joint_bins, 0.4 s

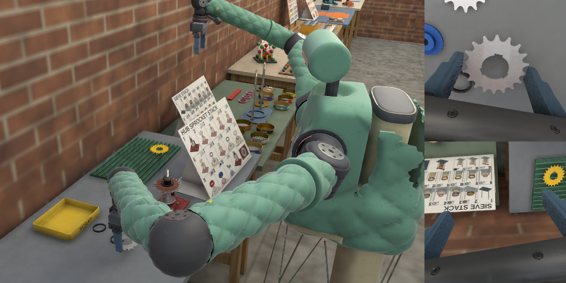R joints 142 78 -116 103 -73 112 -153, 609 -590 1261, 0 0 -100, 0 100 0, 110. L joints 108 63 -121 124 89 -73 49, 621 316 879, -1 0 -100, 17 99 0, 76. Torso joints 617. Base. Camera 188 1299 1738, 16 -88 -44, -98 -20 4

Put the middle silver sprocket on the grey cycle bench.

128 128 128 128 128 128 128 255 120 129 120 123 118 139 124 155 128 128 128 128
